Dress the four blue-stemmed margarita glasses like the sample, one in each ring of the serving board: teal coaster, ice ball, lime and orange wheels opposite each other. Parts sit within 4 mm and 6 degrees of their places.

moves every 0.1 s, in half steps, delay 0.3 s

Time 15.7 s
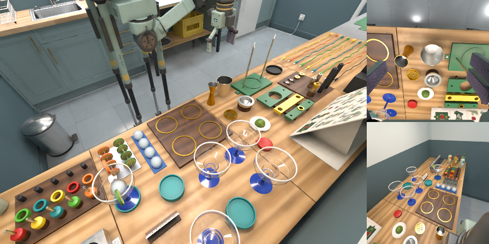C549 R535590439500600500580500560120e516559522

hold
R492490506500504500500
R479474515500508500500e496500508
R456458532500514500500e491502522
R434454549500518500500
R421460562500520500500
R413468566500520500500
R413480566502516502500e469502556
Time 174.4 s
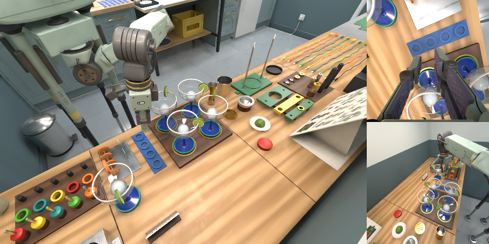C549 R460603338488599497474500597021e472559428

R403550489504474494500e511520443
R407550489504476494500e509518435
R413556488504478494500e503510432
R419562490504478496500e504524426
R442560493502484498500e505532442
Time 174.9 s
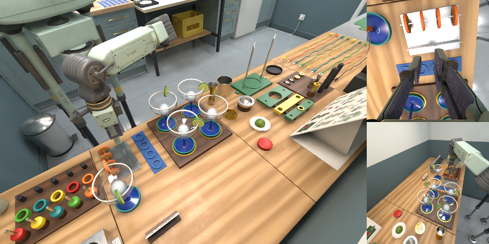C549 R434615334497600498453500588021e475563418

R468548496500490498500e504522468
R486528499
R496508500
hold
hold
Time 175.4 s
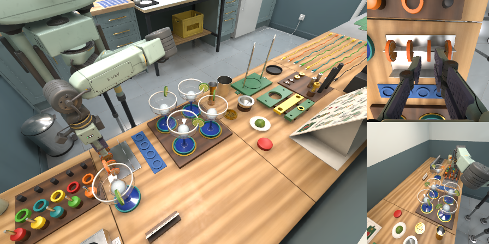C549 R419629332501600500441500581021e476568402

R500508500500500502500
R498518500
R498528500
R500530500
R500528500
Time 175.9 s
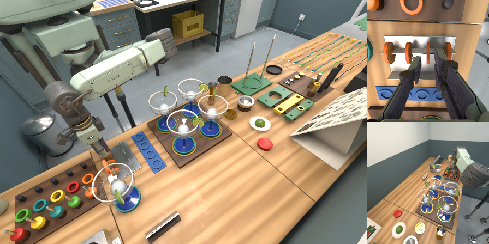C549 R419631332500600500441500580021e476569402

R500520500
R500510500
R500504500
hold
hold
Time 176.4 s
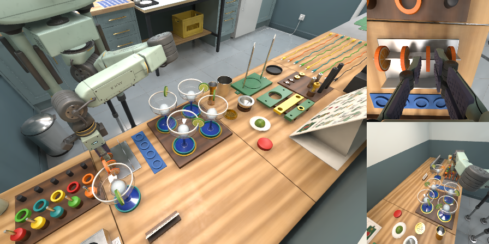C549 R419637332500600500441500580021e477572401

R500500500500502500486
hold
R500500500500500500500
hold
hold
hold
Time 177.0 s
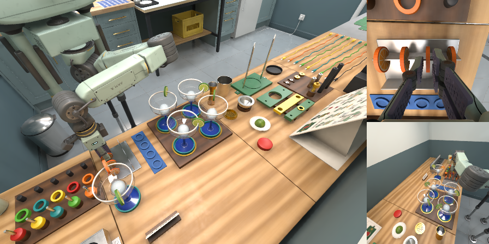C549 R419638332500600500441500581011e477572401

R500498500
hold
R500488500
R500472500
R502456500
R506442502500502500500
